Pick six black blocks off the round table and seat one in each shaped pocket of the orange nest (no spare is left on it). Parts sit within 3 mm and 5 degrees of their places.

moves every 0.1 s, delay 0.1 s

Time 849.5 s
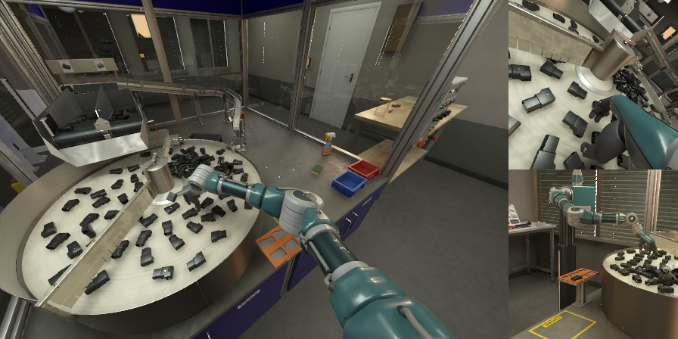C537 R435638372500600499429501570046t515517625i523577625m507577625r490540566l479540559e528586320

R492501500
R497500500
hold
hold
R500503497501500500500
R500507497
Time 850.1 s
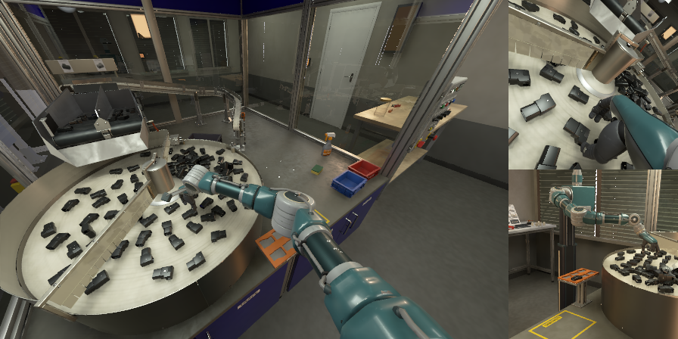C537 R433638372500600500429501570046t515517625i523577625m507577625r490540566l479540559e526586319

R500511497501500500500
R499513497t500503500i500498500m500497500
R499513498i500499500m499498500
R499511498t501509499i500496500m499496499r500500498l500500499
R500508498t500502500i500499500m500499500r500499500l500499501
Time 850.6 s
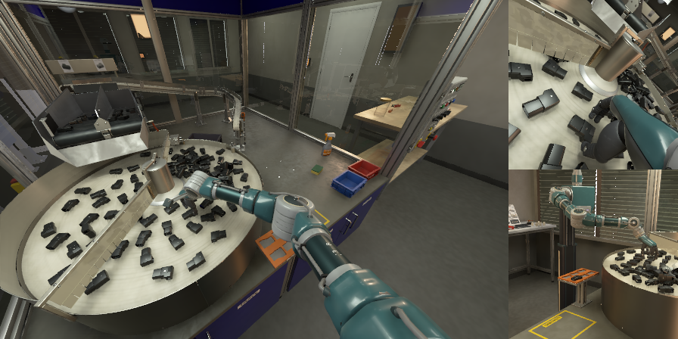C537 R433644372500600500429500570041t515519625i523576625m506575625r490540566l479540559e525589318

R500505498t500507499i500496500m500496500r500500499l500500499
Rt500497500i501500500m500500501r500500501l500500501
Rm500501500
Rt500501500i500499500m500499500
Rt500509499i499495500m500495499r500500498l500500499
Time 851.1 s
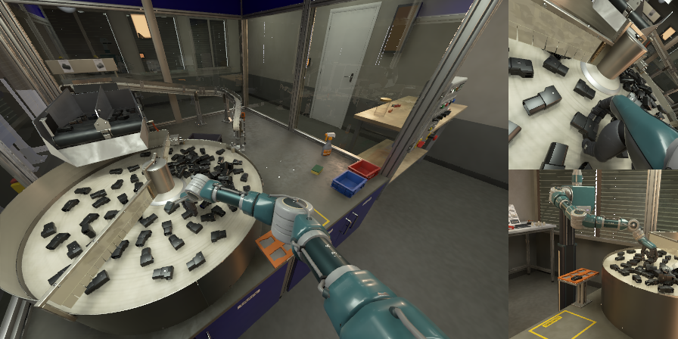C537 R433646371500600500429500570038t515521624i524574625m506574625r490540566l479539560e525590318

Rt500501500i500498500m500498500r499500500l501500500
Rt500499500
Rt500506499i500497499m500497499r500501500l500500499
Rt501514497i499494499m500494498r500500497l500500497
Rt502517496i499493499m500492498
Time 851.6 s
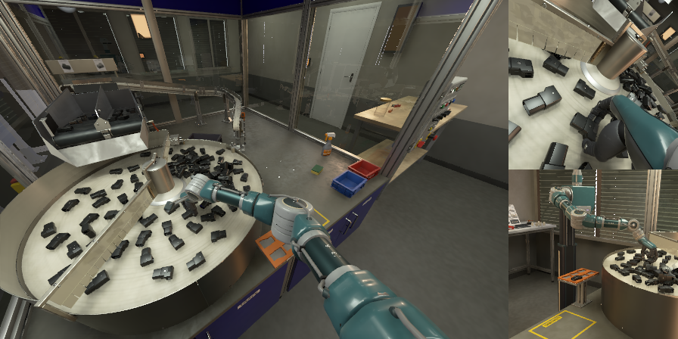C537 R433646371500600500429500570032t515524624i524571625m506571625r490541565l479539558e525590318

Ri499492499m500492498r500500497l501501497
Ri499491498r500500497
R499497499t501516496m500492497l501501498
R499493499r500500497l500500498
R499487498l500500498
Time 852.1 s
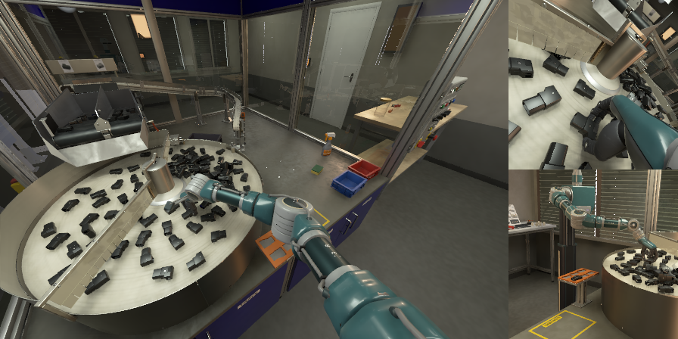C537 R433645372500600500429500570031t515525624i524571625m507570625r490540561l479540555e525589318

R500484498r500501497l500500498
R500483498
R500485499r500501498l500501498
R499489498
R499494498
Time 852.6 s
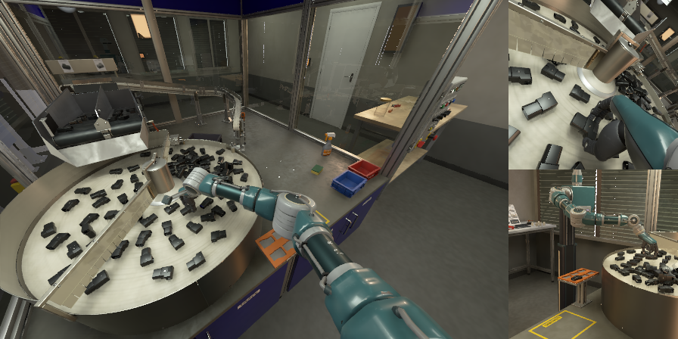C537 R433638372500600500429500570031t515525624i524571625m507570625r490541557l478541551e526586319

R499497498m499493498r500501499
hold
hold
hold
R505499498
R513498497
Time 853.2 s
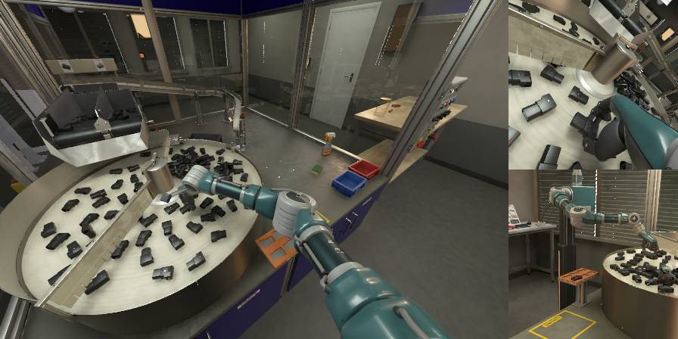C537 R433637371500600500429500570031t515525624i524571625m506570625r490542556l478541551e527586319

R527497495e529500504
R539496493e541500503
R552496492499501500500e553501500
R560498491497503500500e558501496
R564499490497503500500e560500492
